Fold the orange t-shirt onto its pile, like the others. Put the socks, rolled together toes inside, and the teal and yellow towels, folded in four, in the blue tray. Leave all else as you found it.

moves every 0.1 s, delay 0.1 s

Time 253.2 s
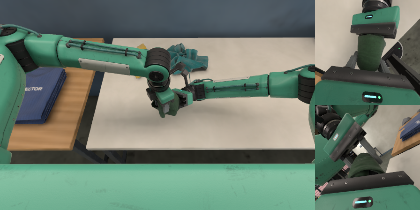C557 R496626330414478454451556567011e610585318 L500633331507600504546500411056e404568332 E500557

R509502503
R507501501 L497499499500500501500
hold
hold
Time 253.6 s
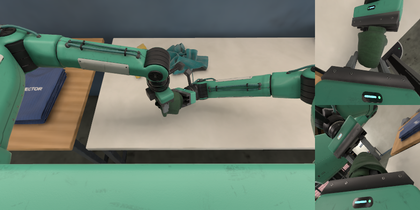C557 R499627332414478455451556567012e611585317 L500633331507600504547500411055e403568332 E500557

hold
hold
L499499500
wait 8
R499500498
R496499496
R493498494 L498499500500500500510
R490497493 L499499500500500500504
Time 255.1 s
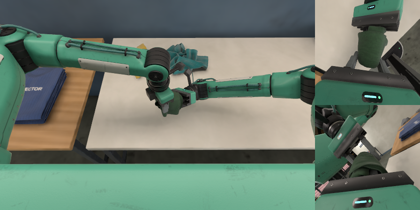C557 R499627331414478455451556567012e611585317 L500633331507600503546500411055e403567332 E500557

R489497492 L500499500501499500509
R489497492
R489496492499500499500
R491497493494498497500 L501499501500500499500
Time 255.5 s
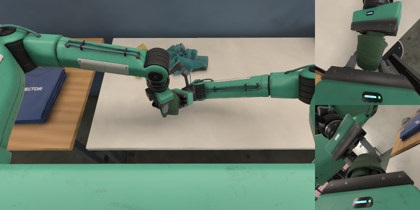C557 R495626330414478454451556567012e610586317 L499633331506600504546500411056e403567332 E500557

R495498496489497494500
R499499498487497493500 L500499501500500500497
R500499498487497493500
R500499498486496492500
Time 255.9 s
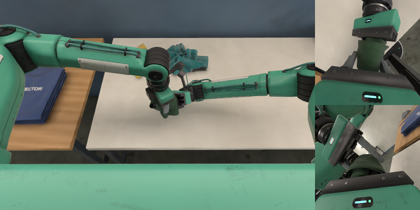C557 R493626328414478454453568557012e609584319 L500633331507600503546500411063e404567332 E500557

R499499498486496492500
R499499499486497493500e493492506 L499501500
R499499499486497493500 L500501500
R499498498486496492500 L500500500
